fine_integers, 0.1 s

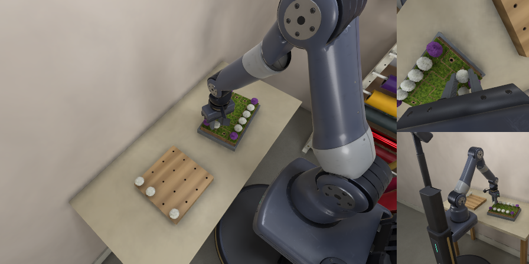R 462 -60 82, 0 0 -100, 38 92 1, 28. Base. Camera 228 332 770, 33 -40 -86, -78 -63 -1
46211,-6016,8188,6132,30773,85,2770,0,0,0

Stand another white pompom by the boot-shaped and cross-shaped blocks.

46187,-6024,7735,6131,30774,86,1914,2,-5,2
